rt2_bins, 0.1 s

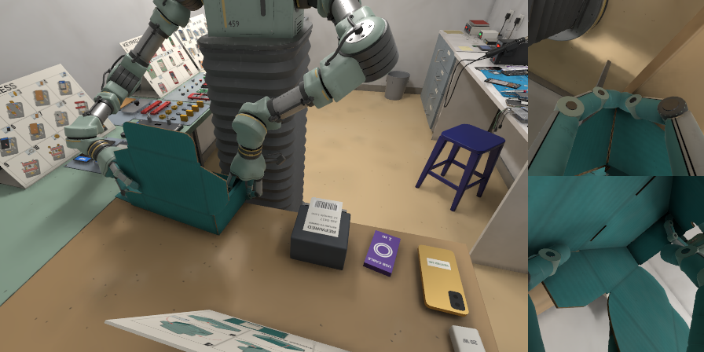R 503 -191 66, 18 87 -46, -22 49 85, 104, tips 0 -61 147, 52 30 147, -52 30 147. L 420 76 20, -2 -16 -99, 43 89 -16, 5, tips 0 9 143, 6 3 142, -14 -9 141. Base. Camera 984 330 555, -75 -26 -61, -29 95 -4

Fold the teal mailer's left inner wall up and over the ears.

0 128 128 128 128 128 128 55 128 128 128 128 128 128 128 128 128 128 128 128 128 128 128 225 128 128 128 128 128 128 128 128 128 128 128 128
